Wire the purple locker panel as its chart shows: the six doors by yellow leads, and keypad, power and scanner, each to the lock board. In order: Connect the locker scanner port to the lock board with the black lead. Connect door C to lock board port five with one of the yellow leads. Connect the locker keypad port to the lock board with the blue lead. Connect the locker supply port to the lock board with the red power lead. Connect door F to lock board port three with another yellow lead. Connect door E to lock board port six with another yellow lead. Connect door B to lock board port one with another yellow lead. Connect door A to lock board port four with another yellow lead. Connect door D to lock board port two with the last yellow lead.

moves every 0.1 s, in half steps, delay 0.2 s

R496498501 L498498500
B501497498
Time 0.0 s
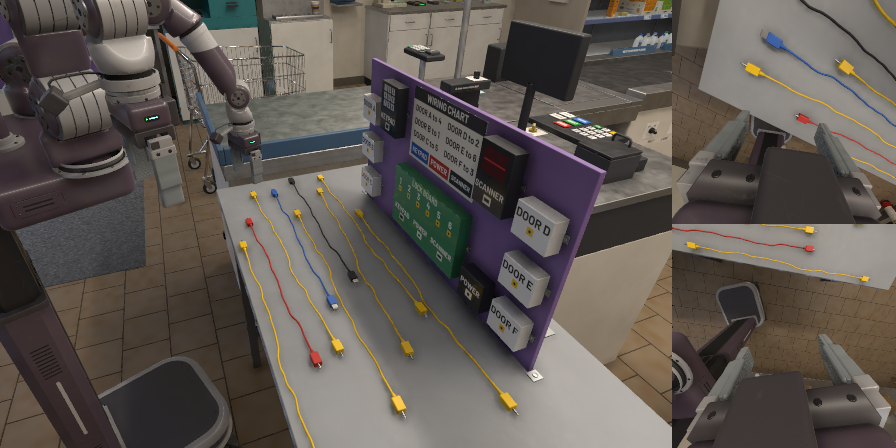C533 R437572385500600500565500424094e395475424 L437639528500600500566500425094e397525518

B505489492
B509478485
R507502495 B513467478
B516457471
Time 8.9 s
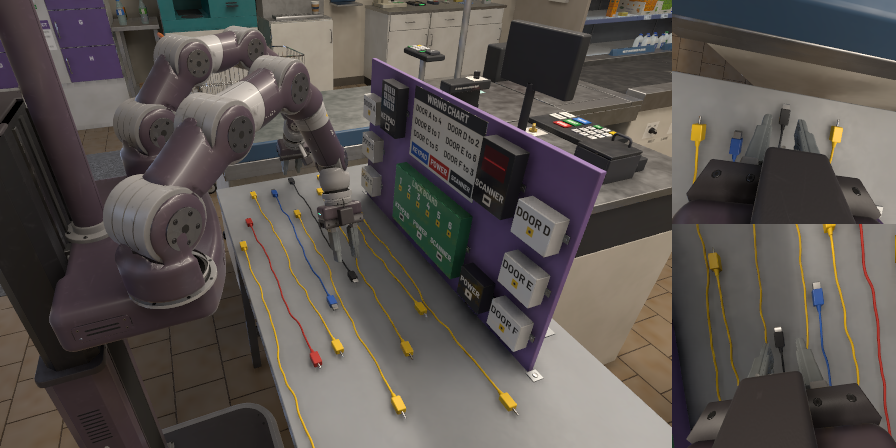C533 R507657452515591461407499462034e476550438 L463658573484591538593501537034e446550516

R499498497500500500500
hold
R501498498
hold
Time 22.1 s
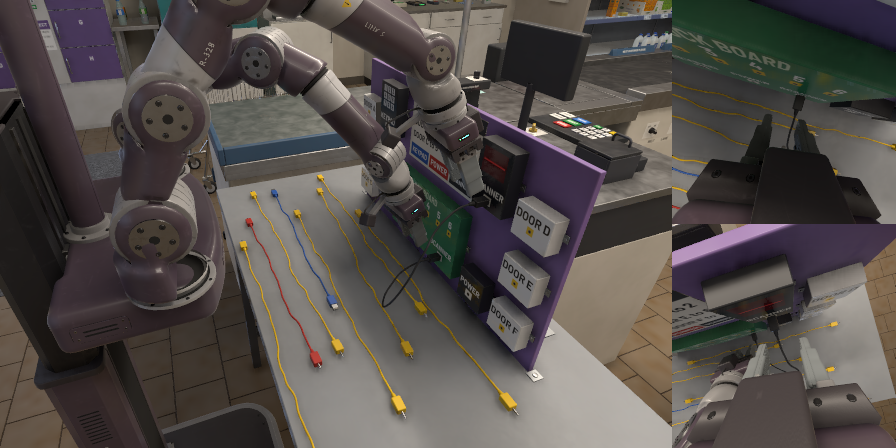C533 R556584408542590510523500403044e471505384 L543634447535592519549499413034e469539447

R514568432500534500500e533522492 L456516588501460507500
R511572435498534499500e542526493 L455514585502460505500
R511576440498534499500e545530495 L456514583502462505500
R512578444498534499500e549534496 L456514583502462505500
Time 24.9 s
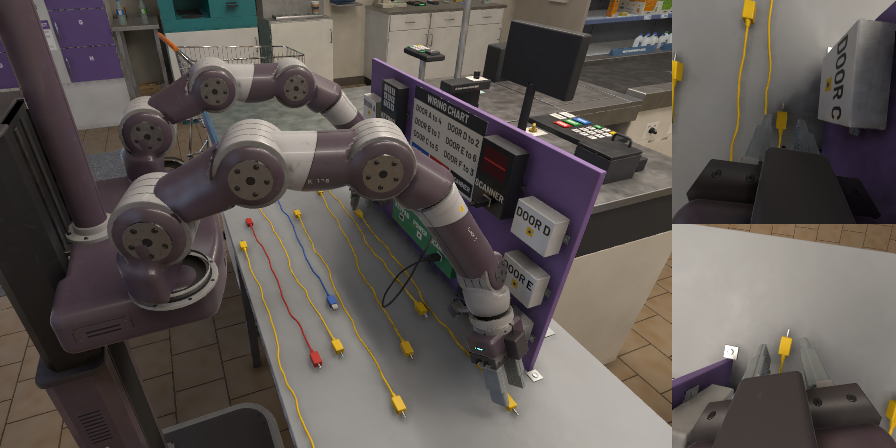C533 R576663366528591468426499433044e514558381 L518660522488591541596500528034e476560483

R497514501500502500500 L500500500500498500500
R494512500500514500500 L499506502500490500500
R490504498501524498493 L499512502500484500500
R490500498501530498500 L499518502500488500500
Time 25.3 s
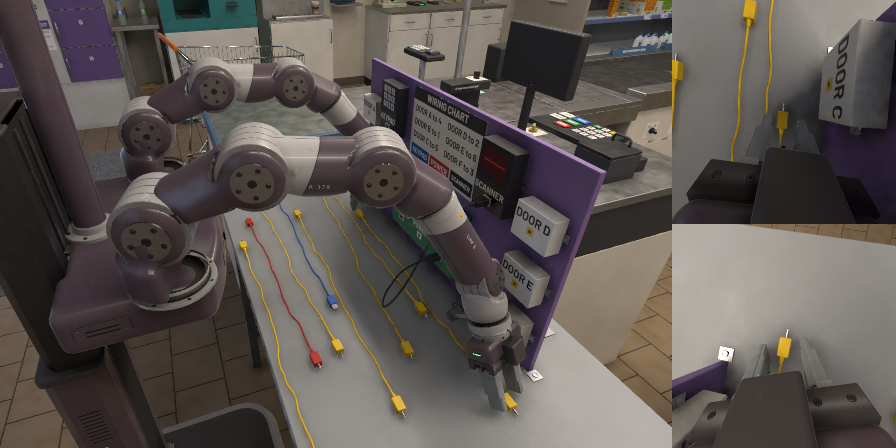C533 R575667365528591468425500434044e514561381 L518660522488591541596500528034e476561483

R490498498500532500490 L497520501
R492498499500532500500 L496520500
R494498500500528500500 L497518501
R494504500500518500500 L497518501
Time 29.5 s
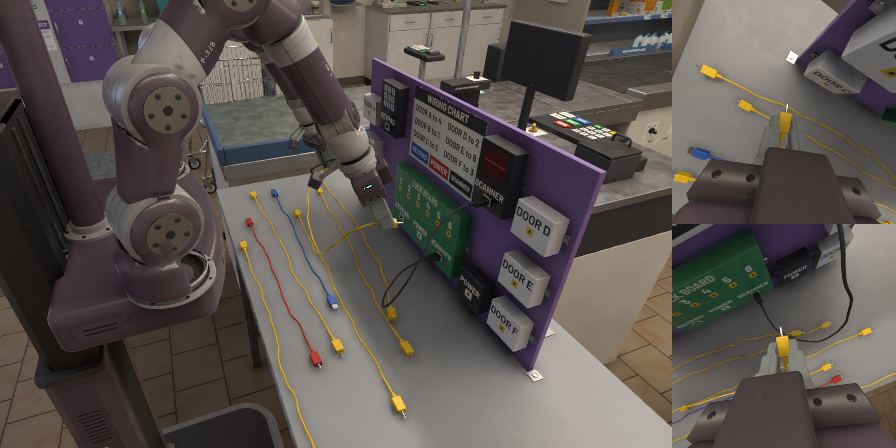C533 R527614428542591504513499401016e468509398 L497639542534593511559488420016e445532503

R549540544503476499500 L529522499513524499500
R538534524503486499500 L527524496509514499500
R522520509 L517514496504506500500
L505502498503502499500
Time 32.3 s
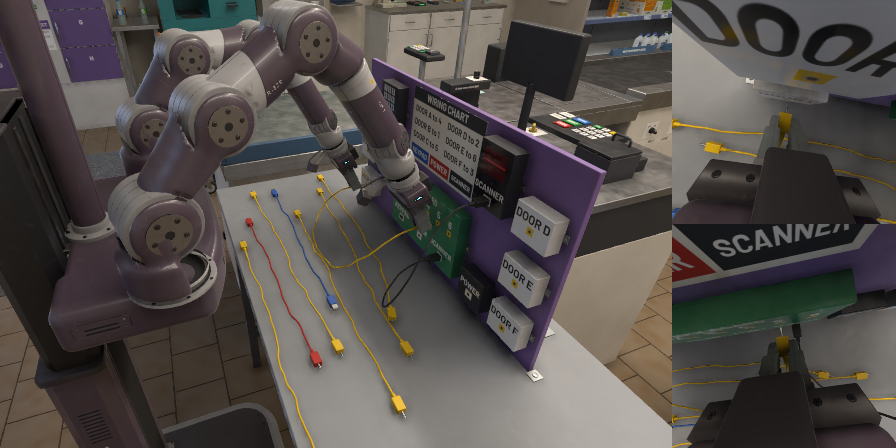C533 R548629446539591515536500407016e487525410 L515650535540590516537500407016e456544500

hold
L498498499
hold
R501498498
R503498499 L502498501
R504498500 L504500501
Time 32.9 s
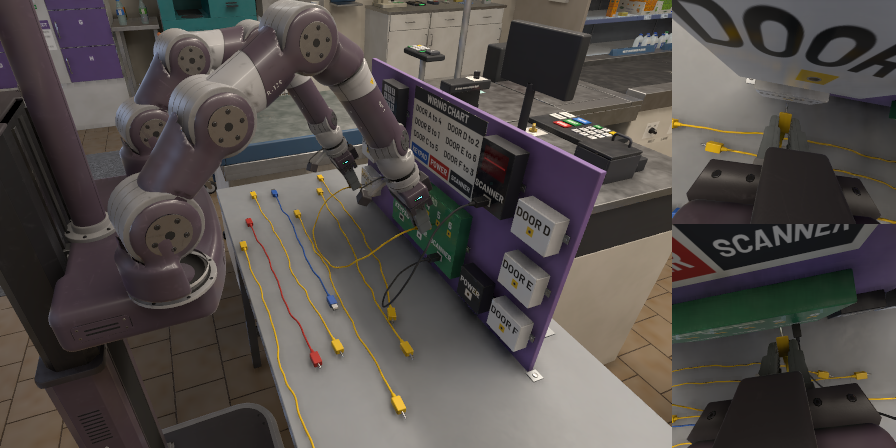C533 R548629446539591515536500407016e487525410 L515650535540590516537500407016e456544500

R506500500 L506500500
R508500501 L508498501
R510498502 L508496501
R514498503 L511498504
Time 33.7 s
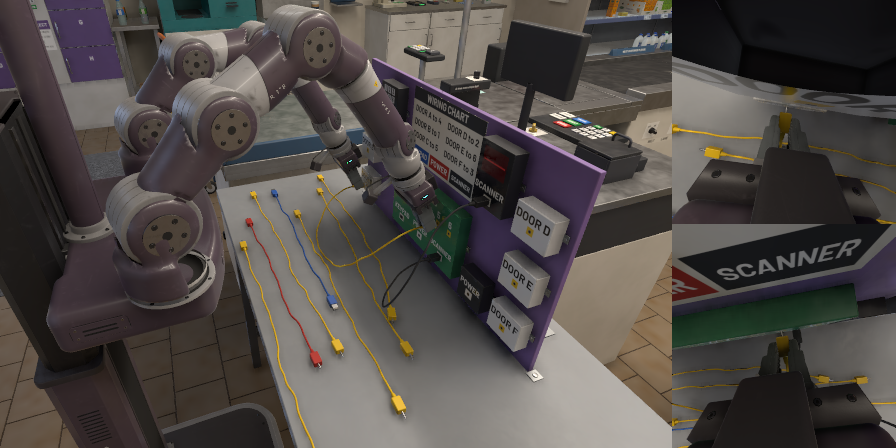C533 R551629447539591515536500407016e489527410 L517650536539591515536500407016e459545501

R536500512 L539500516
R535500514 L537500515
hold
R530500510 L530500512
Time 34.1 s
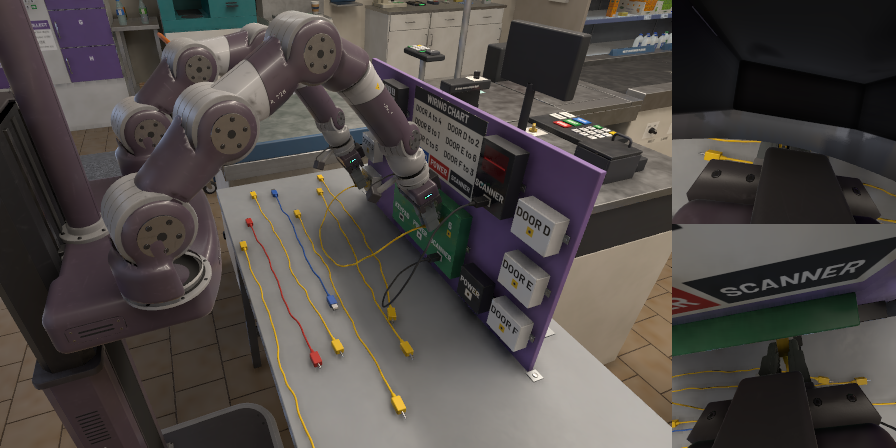C533 R553629448538591514536500407016e491530411 L519650536538591515537500407016e461547502

R519500506 L519500507
R508500501 L507500503
R501500498 L498500499
R497500497 L496500499
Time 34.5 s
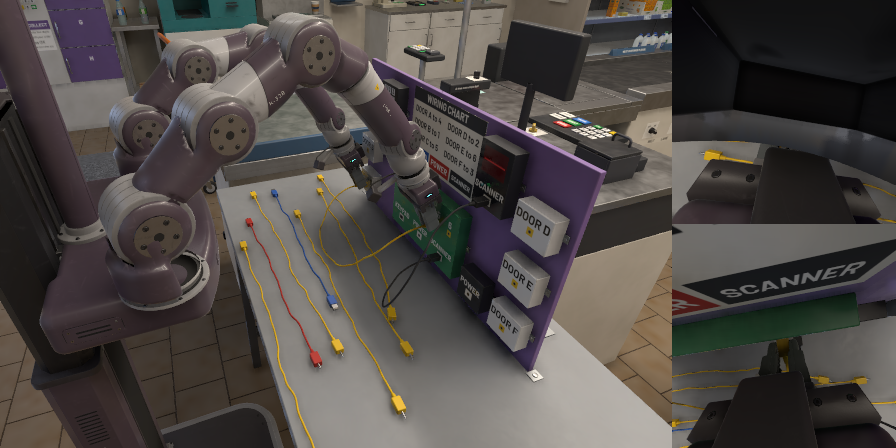C533 R553629448538592514536500407016e491530411 L519650536538591515537500407016e461547502

R497500497 L496498499
hold
hold
R497498497500500500511 L499498497500498500511
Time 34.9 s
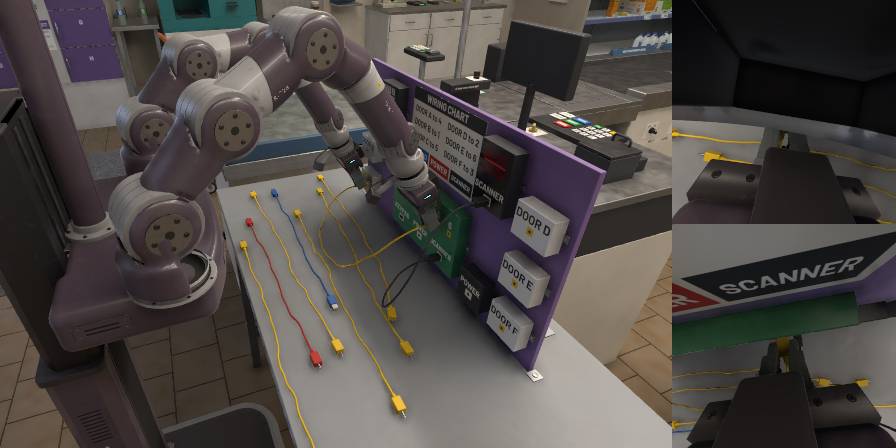C533 R553629448539591516536500407016e490528411 L519650537540590516536500407016e459545501

R495494496499500502518 L497494497500498500518
R484474491 L484472491
R469452485500504500500 L467448487500498500500
R462442482501516498500 L455438484496486500500
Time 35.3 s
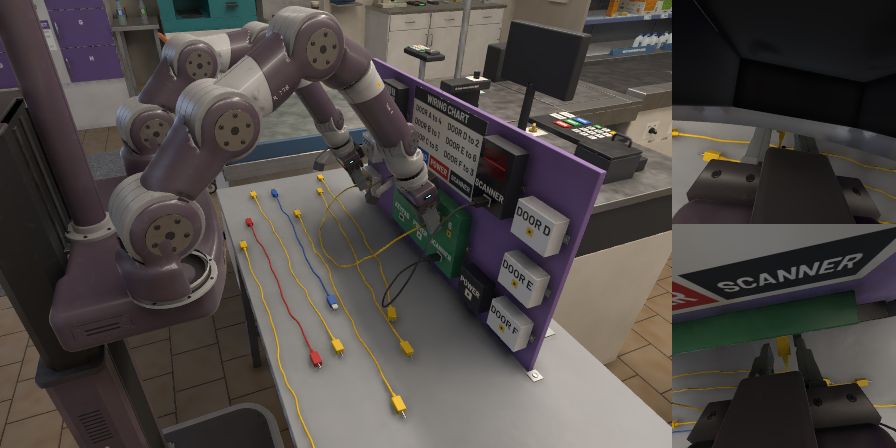C533 R552629448539591515536500407034e489527410 L519650536540590516537500407034e459545501

R463448481500528500500 L450444486490472503500
R460468482500534500500 L448464494490464504500
R455492482499538502500 L445484504491464507500
R453512483500538500500 L442500511490464509500
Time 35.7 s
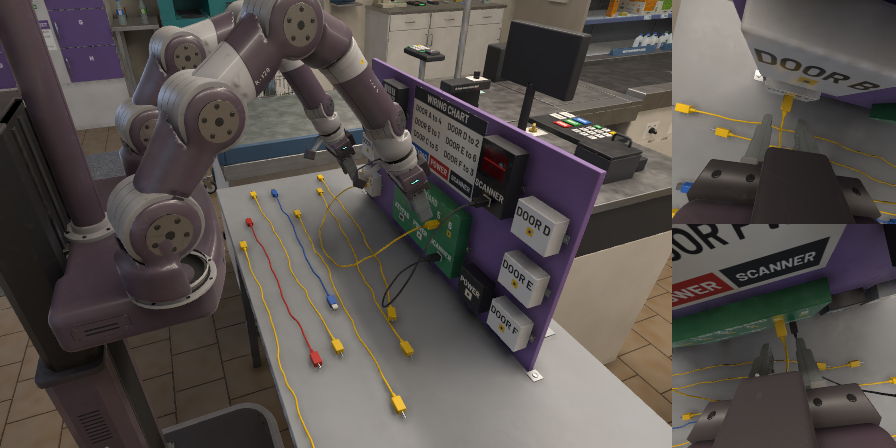C533 R546619445541591511526500404034e482519407 L511639534538591517546497411034e453533498

R451526482498538499500 L440508515490462509500
R451532482500538500500 L440512515493462508500
R451534482500538500500 L441512513496462509500
R453534483500538500500 L443510514496462509500
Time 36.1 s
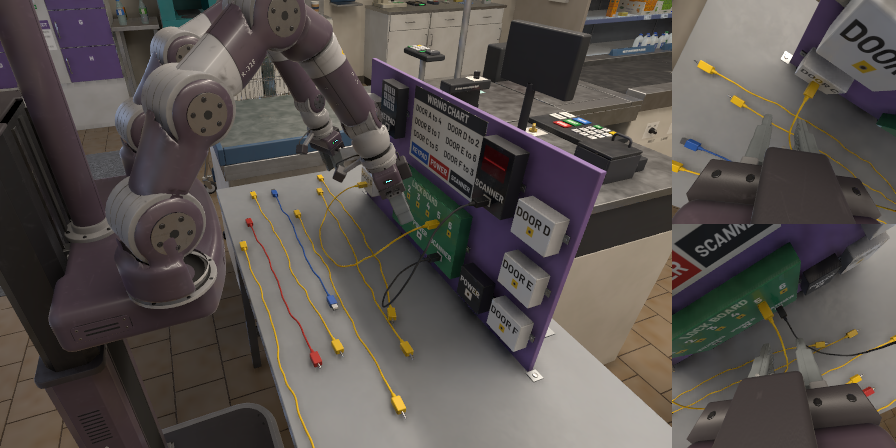C533 R536620441542591500499500400034e476517409 L499638536528594519569494427034e451528499

R453534483500538500500 L444510516499462508500
R453534483500538500500 L444510516501462507500
R453536483502536501500 L442510515501462507500
R451536482502536501500 L443508514502462505500
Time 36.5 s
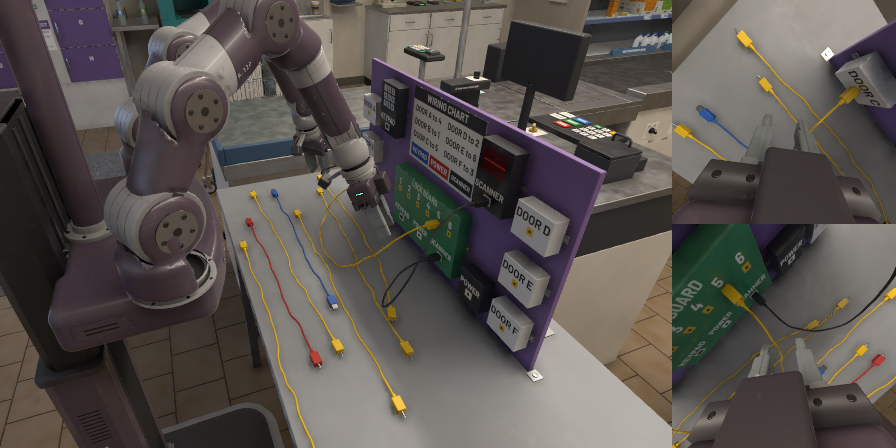C533 R526628438541590488472500404034e474520414 L487641539517596522586497449034e449528501

R451534482500538500500 L445508514504462506500
R450534484499538502500 L443510514506462507500
R450534484499536502500 L443510514507462505500
R450534484502536501500 L442510515508460501500
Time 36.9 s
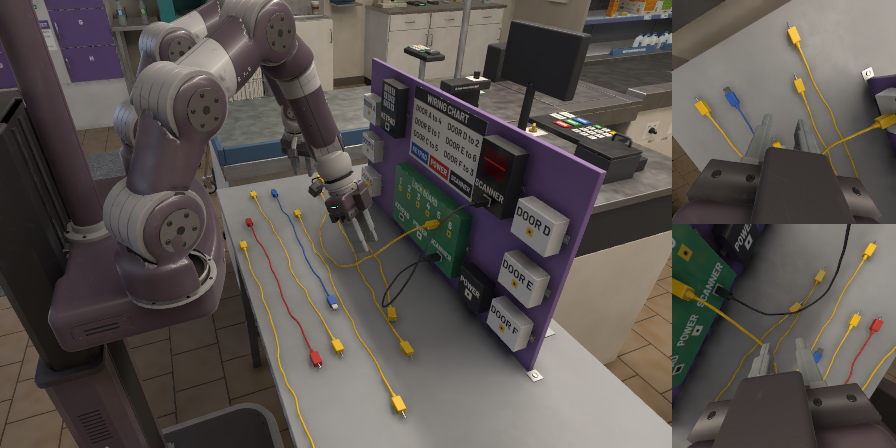C533 R516636435536590477446500416034e472525419 L475644543506596527597501475034e445529502

R451536482500538500500 L444508516510462502500e488512504
R452536485500538500500 L445508514510462502500
R454538486500536500500 L445512514511462500500
R464542488502536501500 L450522512513464499500
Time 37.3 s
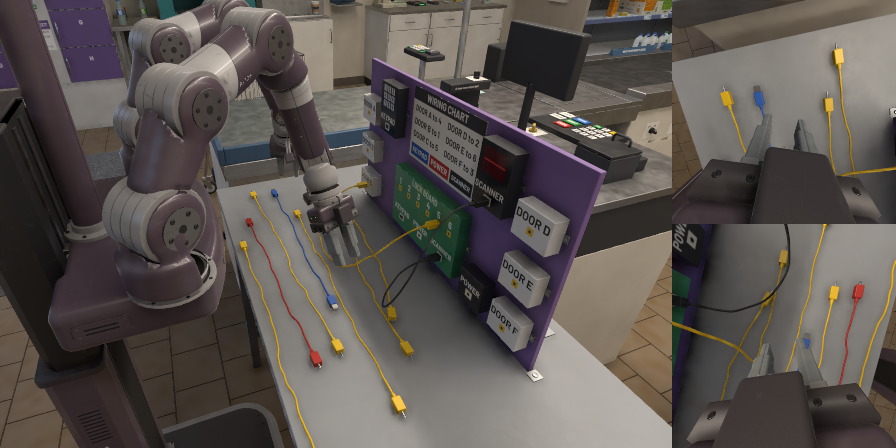C533 R506643432529590468425500433034e471530424 L463646547496595532600504502034e441532502

R474548490502536501500e516536526 L457534511513466499500
R486550492502528501500 L474544505512474498500
R495546496500518500500 L491548501508484497500
R498528499 L499532497505492498500
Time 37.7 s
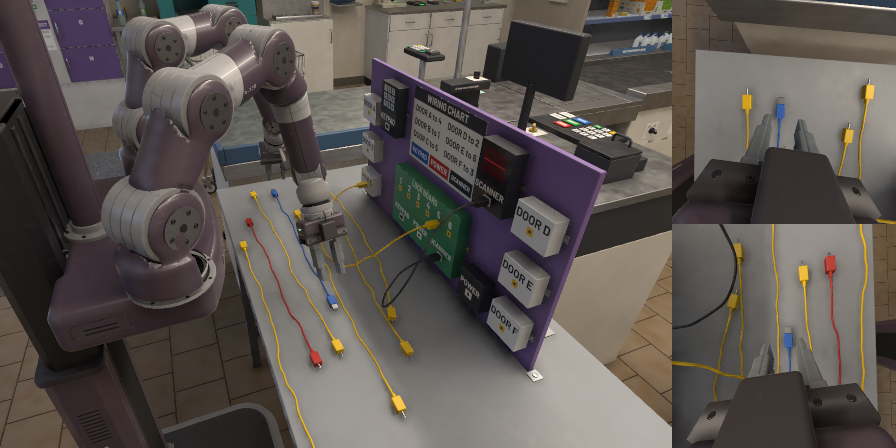C533 R498652430519590462410500456034e472537429 L452651550487592537596502529034e438538502

R499510497502502501500
hold
hold
hold
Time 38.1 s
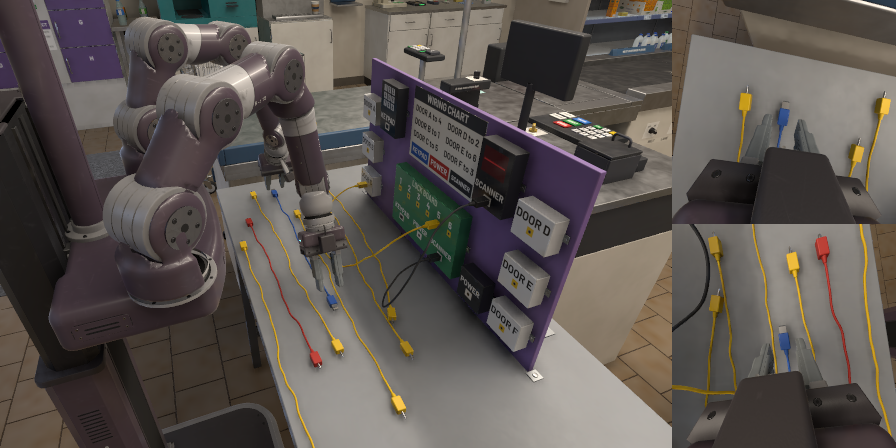C533 R497659430515590460407500464034e474542431 L451659551485590540593500537034e439545503

R498498499
R499504497 L499504502
R501516492 L498516506500502500500
R502524490 L496524505
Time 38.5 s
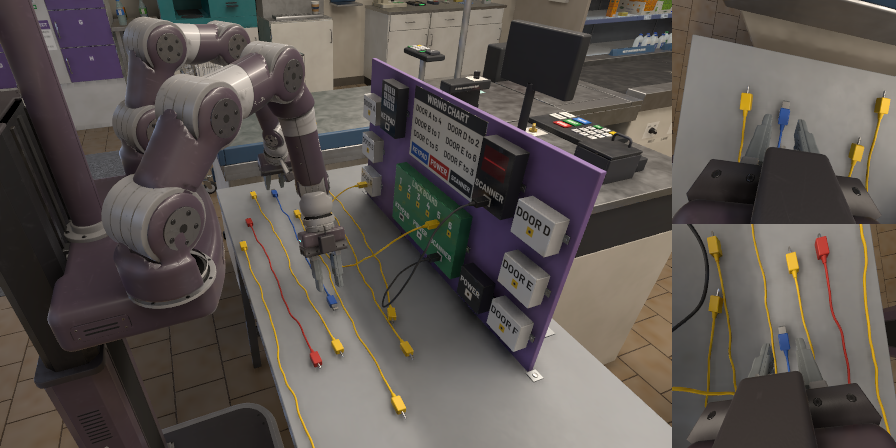C533 R497659430515591461407500464034e474542431 L451658551485590540593499537034e439545503

R501526492 L497524501
R500524496 L500520500
R499520497 L499520497
R498518499 L499516497
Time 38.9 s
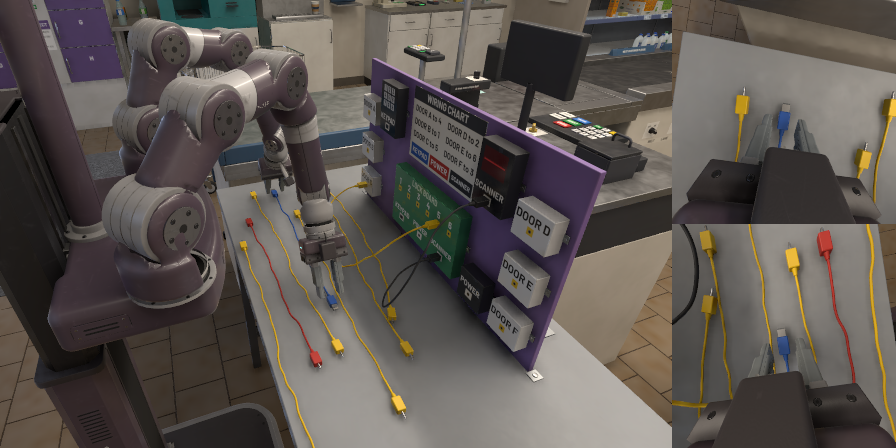C533 R498664429515591460407500464034e475546432 L451663552485591540593500536034e439549504

R498516499 L499514497
R499514497 L499512497
hold
hold
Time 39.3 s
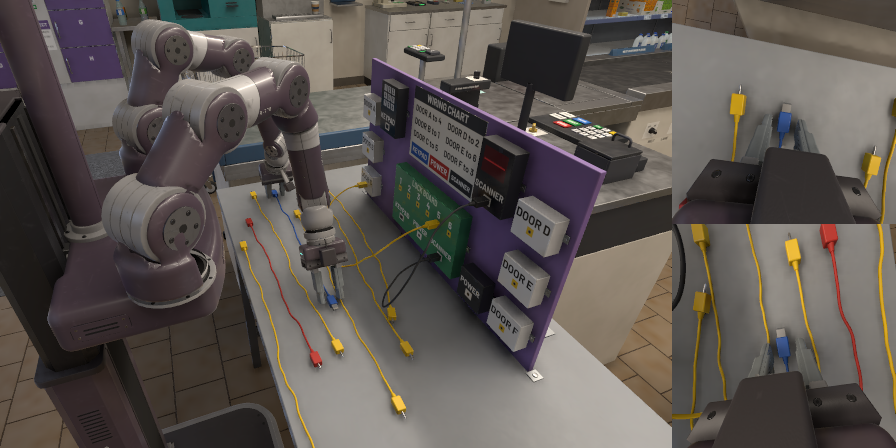C533 R498667429516590460407500464034e476549433 L451667552485590540593500536034e440553505

R499502497
R499496497499498504487
R502496490
R504496484499500502500
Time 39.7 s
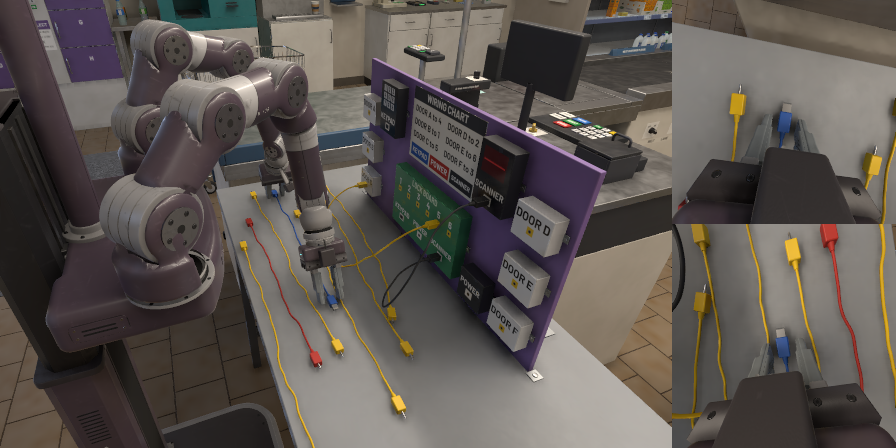C533 R498667429516591461407501464034e476549433 L451667552485590540593499536034e440553505

R503498488
hold
R496498499
R494498498
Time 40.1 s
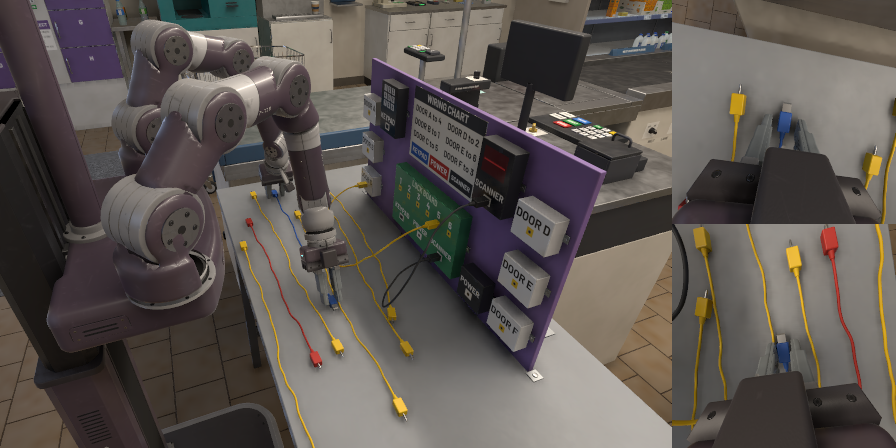C533 R498667427516591461407500463020e477549432 L451667552485590540593499536034e440553505

R494498500
R492500503
R493502506
R494506509
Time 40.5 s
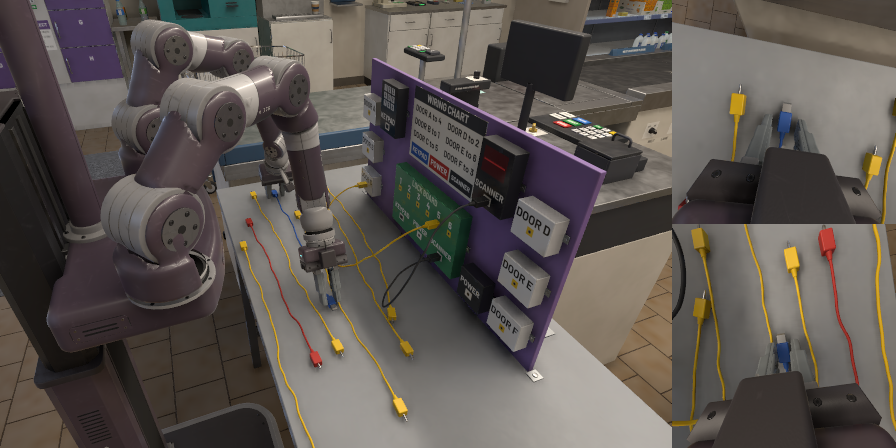C533 R497667427515591461407500463020e476548432 L451667552485590540593499536034e440553505

R498510506
R499514502
R499514502
hold
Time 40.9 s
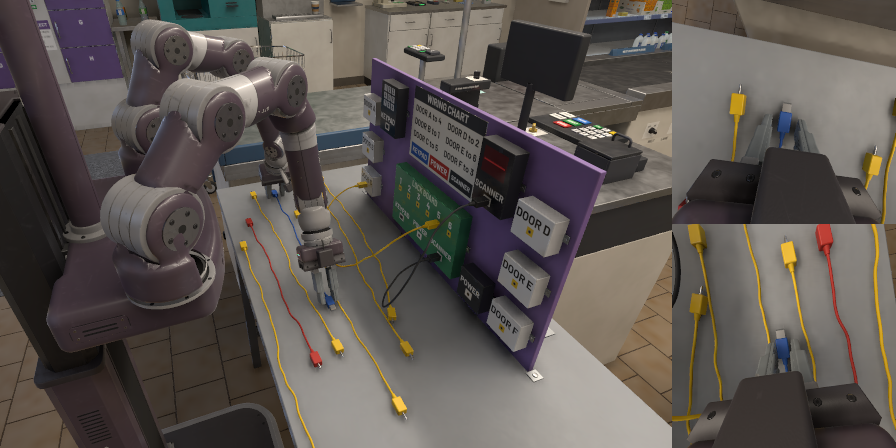C533 R496667428516590460407500464020e475549433 L451667552485590540593499536034e440553505

R500512500501500503500
hold
hold
R497504503 L499504497
R496498505 L500502496
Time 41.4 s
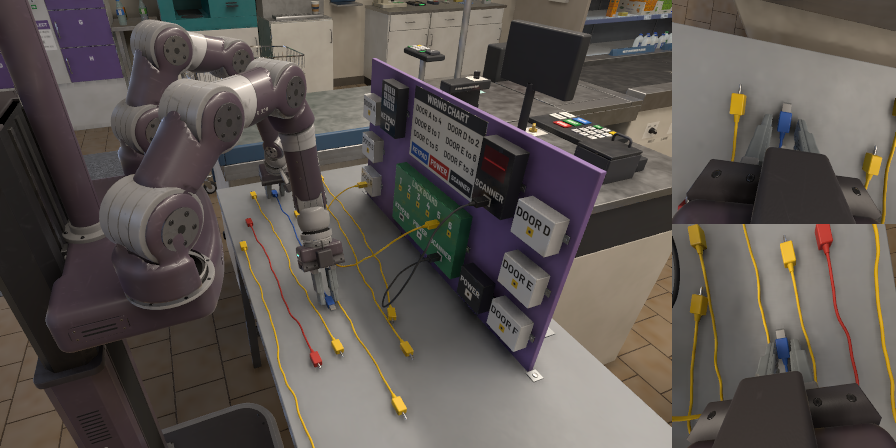C533 R496667428517590460407501464020e475549433 L451667552485590540593499536034e440553505

hold
R498504499
hold
hold
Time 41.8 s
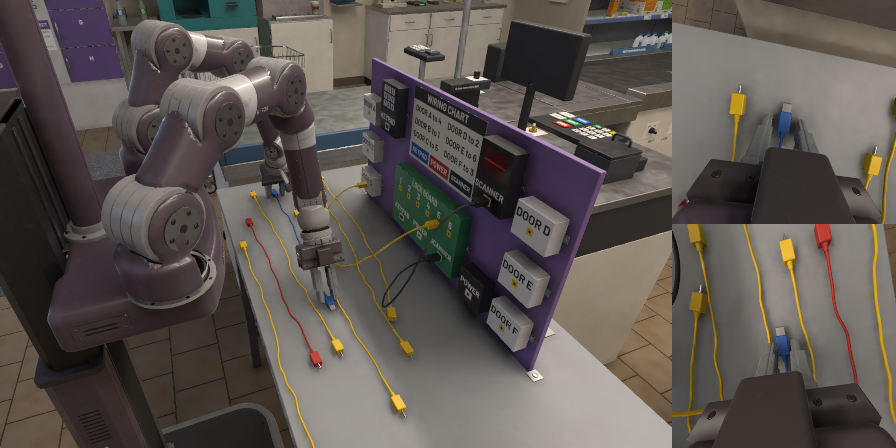C533 R496667429516590460407501464020e475549433 L451667552485590540593499536034e440553504

hold
R499504497499500502479 L499502497500500500466
hold
hold
L499502497
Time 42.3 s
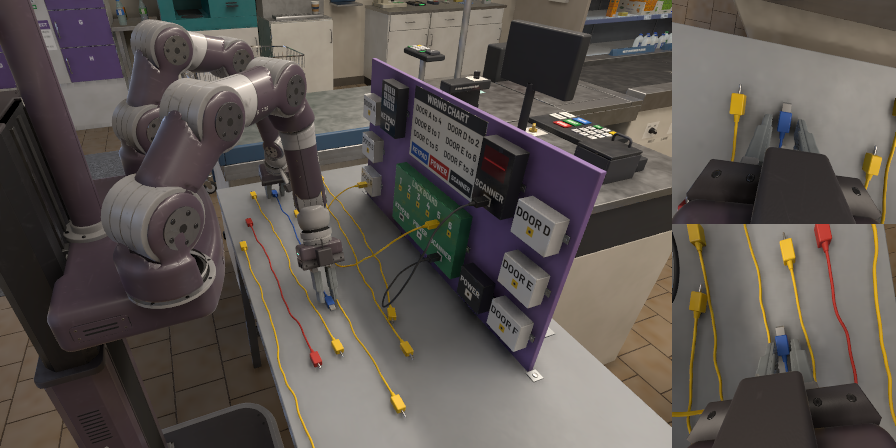C533 R496667429516590460407501464019e475549433 L451667552485590540593499536023e440553504

R496490500501498503500 L500486494497502501500
R493468506501494503500 L503458486497504501500
R496452511503486503500 L512432481499512504500
R498450514504474506500 L522420472496524509500
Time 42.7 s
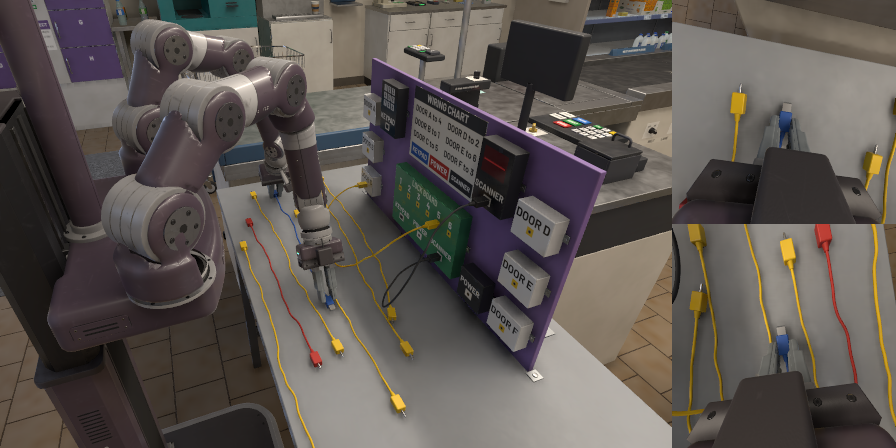C533 R496666429515590460407500464015e475548433 L451666551485591540594500535016e440552504

R506456522505466509500 L534418469496532511500
R514466534506464507500 L541424469496536511500
R520472541507464505500 L546426471496538509500
R521476543507464503500 L549428470495538507500
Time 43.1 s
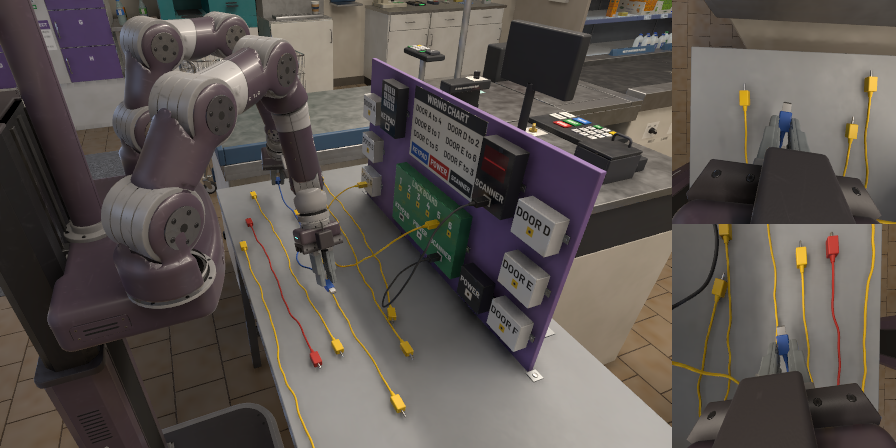C533 R496657433518592466414498448015e472539430 L456651547487591540598505520016e440538499

R523478544507464503500 L549426468493536506500
R523478544507464503500 L549424468494536504500
R523476544508464501500 L550426466495538502500
R523476544506462500500 L550426466496538500500
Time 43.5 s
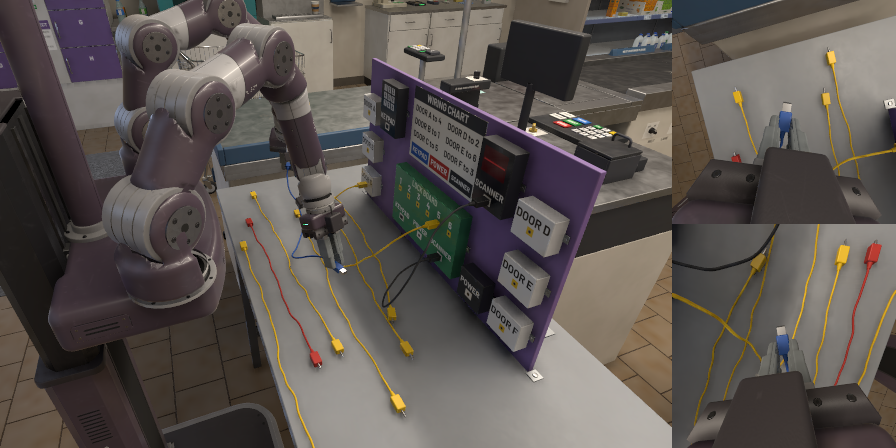C533 R501651443523594476431498427015e471535429 L466636541493591540599511493016e440526492

R521476543505462498500 L550426466496538499500
R521478543505464498500 L550426466496538499500
R523476544505464498500 L549428468497538497500
R524476542504464495500 L549428468498538495500
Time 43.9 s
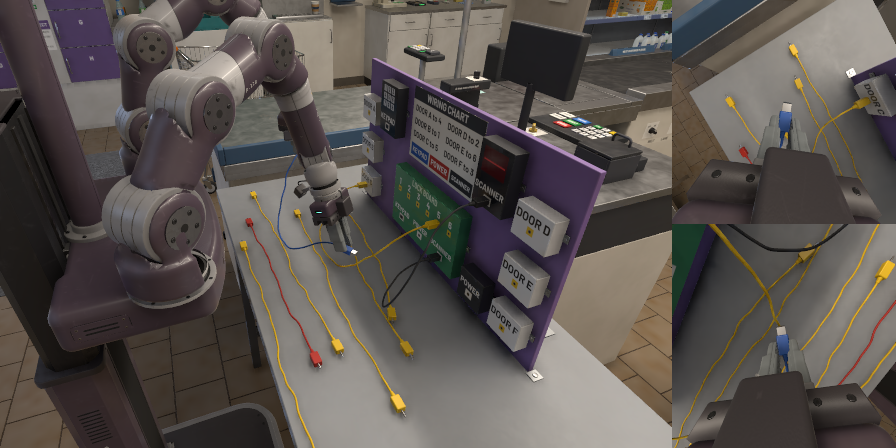C533 R506647452527595487454501411015e470533428 L477620534503592538593511466016e437515485

R524476542502462494500 L550430466498538495500
R521476543502462494500 L550430466498538495500
R521476543503464493500 L549430468499538493500
R521476543503464493500 L547432469499538491500
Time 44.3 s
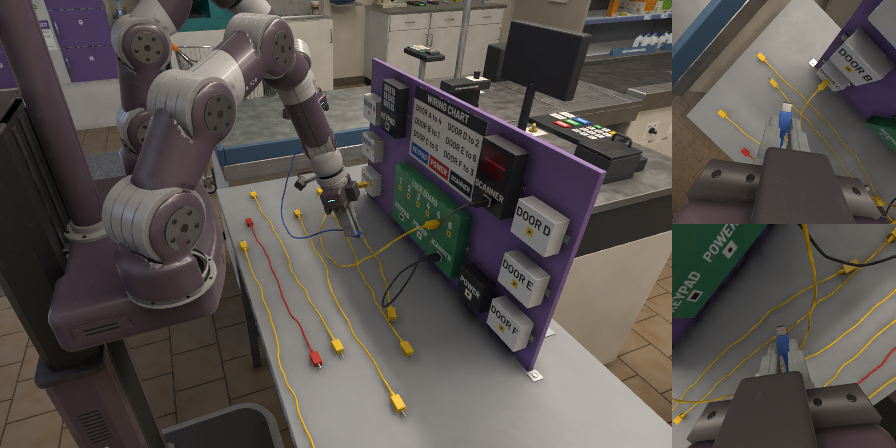C533 R511642462532595498480504402015e471531428 L487606528516592535581508442016e433508479

R523476544501464492500 L547434469500538489500
R528480544500464489500 L549436470500538489500
R532494539498464488500 L552452472501536492500
R536512529495464491500 L557482476498536495500
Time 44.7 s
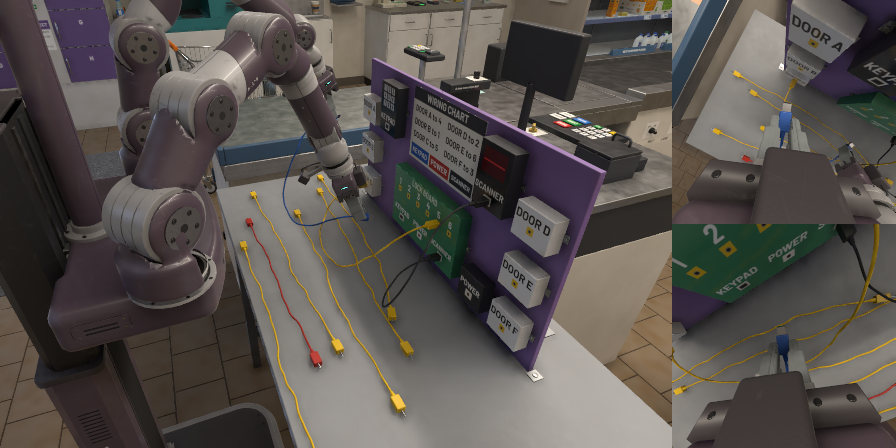C533 R516637472536593508507506400015e471531428 L498592522530591528562504422016e428504475

R539526522494470493500 L559508483497532497500
R537534515496480494500 L551528490498522499500
R527528509499490497500 L535528495498510499500
hold
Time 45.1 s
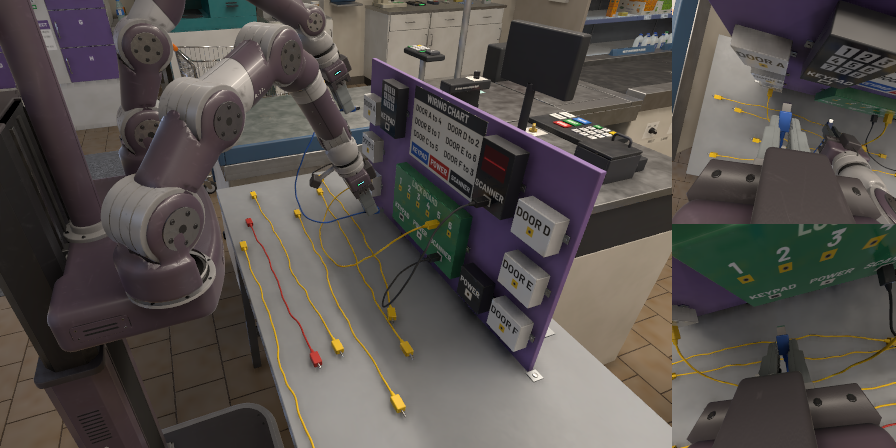C533 R524639479539591514532501405015e475536431 L509587517539590518541501409016e432505477

R500500496 L500500496500500500500
hold
hold
R501500498
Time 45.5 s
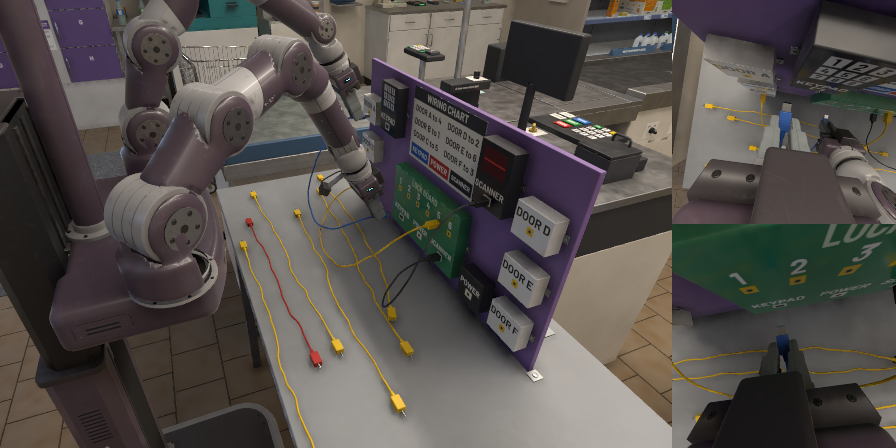C533 R527643481539591515537500407015e477540432 L514591517540590516536500407016e436507478

hold
hold
L499498497
hold
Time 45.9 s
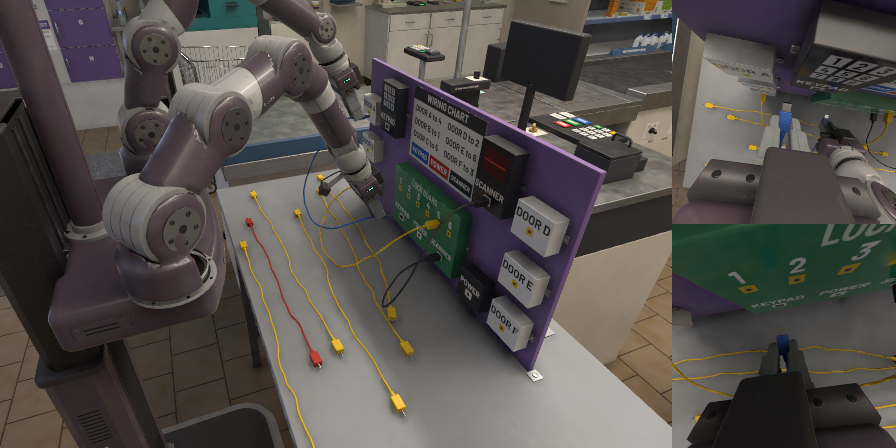C533 R527643481539591515536500407015e477540432 L514591517539591516537500407016e436508479

hold
hold
R506508500 L513508479
R514518502 L526516461
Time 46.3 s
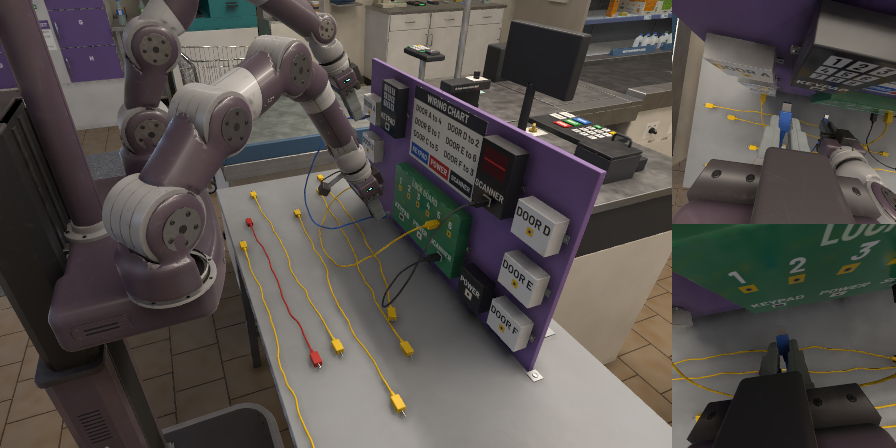C533 R527643480539591515536500407015e477540432 L514591517540590516537500407016e436508479

R523522503 L536520458
R526518506 L538516464
R525510508 L531510478
R521504506 L522504489
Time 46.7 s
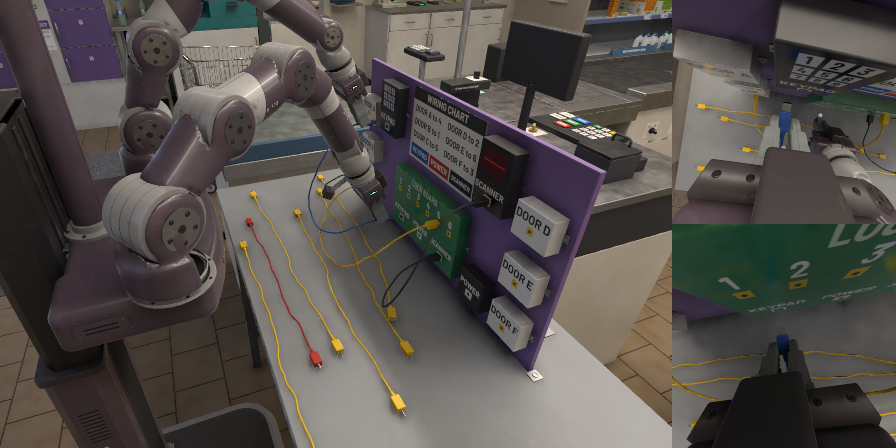C533 R530647481539591515536500407015e479544433 L519594511539591516537501407016e440509477

R512500503 L510500497
L503498499
hold
hold
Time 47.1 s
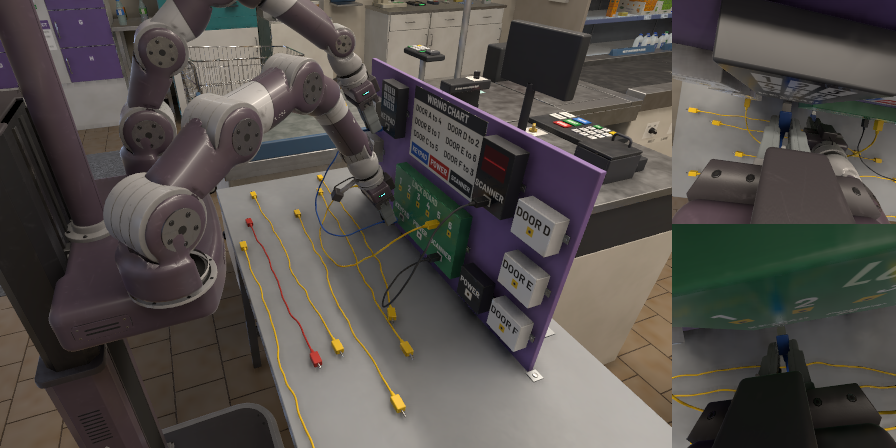C533 R535648483539591515536500407015e482548434 L525596509539591516537500407016e444511477

hold
hold
L497496497
hold
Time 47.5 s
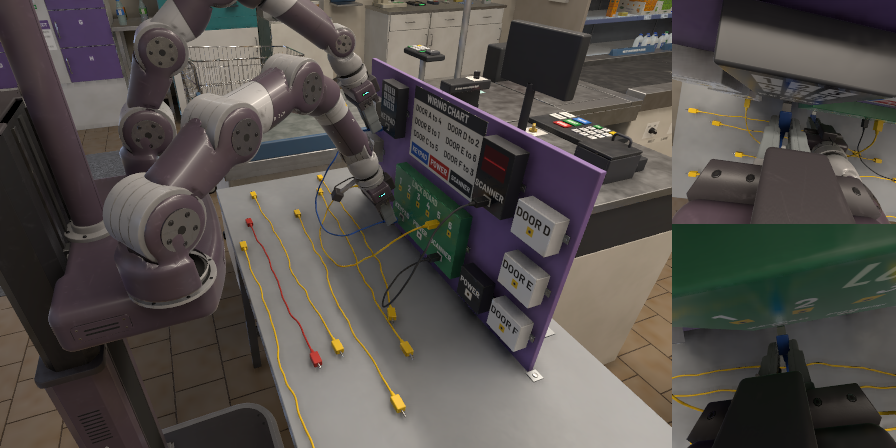C533 R535648483539591515536500407015e482548434 L525596509539591516537500407016e444512477

hold
L497498497
hold
hold
R500496500 L500498500
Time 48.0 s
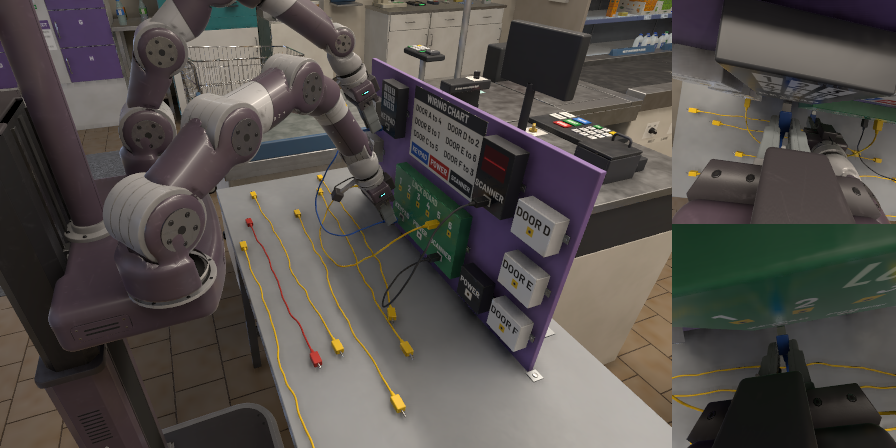C533 R535648483539591515536500407015e482548434 L524596509540590516537500407016e444511477

R504496500 L502498501
R506498500 L506498502
R506498500 L508498501
R510498502 L508498501
R514498503 L510498502
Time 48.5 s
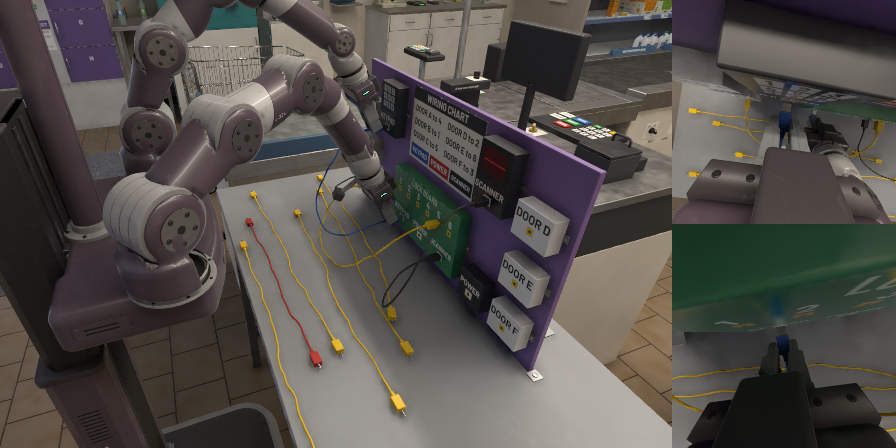C533 R535648483539591515536500407015e482548434 L525596509539591516537500407016e445512477

hold
hold
hold
hold
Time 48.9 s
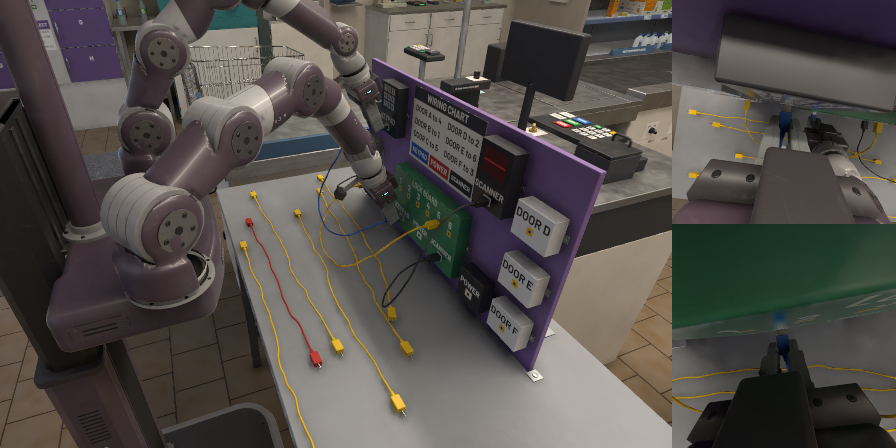C533 R537648484539591515536500407015e483549434 L526596510539591516536500407016e446513478

R511500504 L512500503
R520500508 L519500506
R527500509 L527500509
R534500512 L530500510
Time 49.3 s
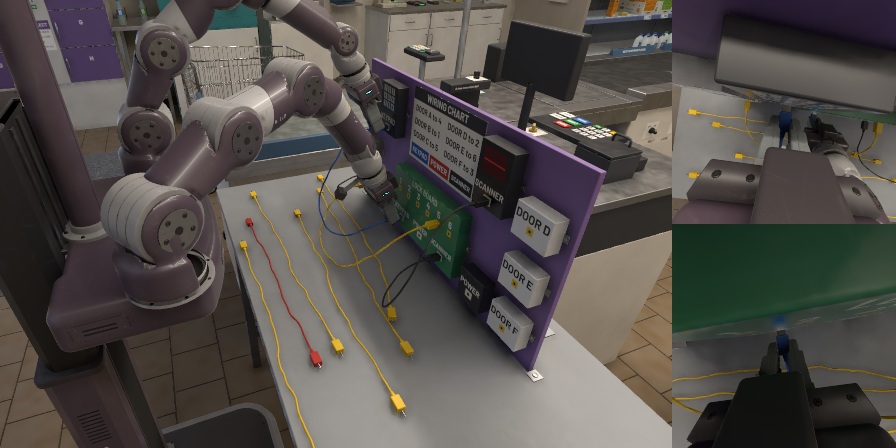C533 R537648484539591515536500407015e483550434 L526596510539591516537500407016e447513478

R539500516 L537500515
R539500516 L543500517
R541500516
R539500516
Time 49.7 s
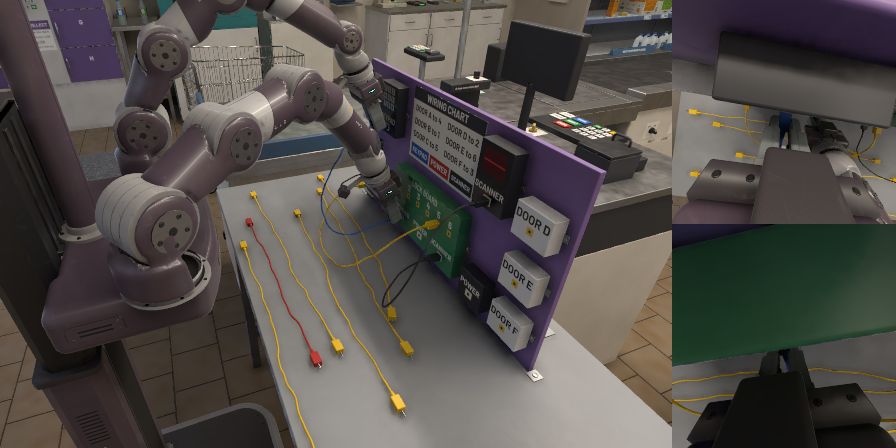C533 R538648484537592514536499407015e485553434 L528595510537592515536500407016e450516479

R530500512 L525500508
R519500507 L513500505
R509500504 L504500501
R502500501 L497500497
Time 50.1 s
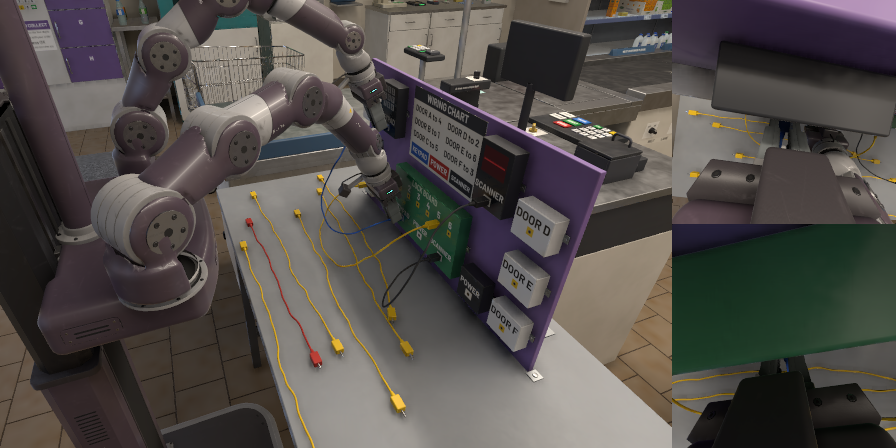C533 R538648484536592513536499407015e485554434 L528595510537592515537500407016e451517480

R501500498 L497500497
R503500499
hold
hold
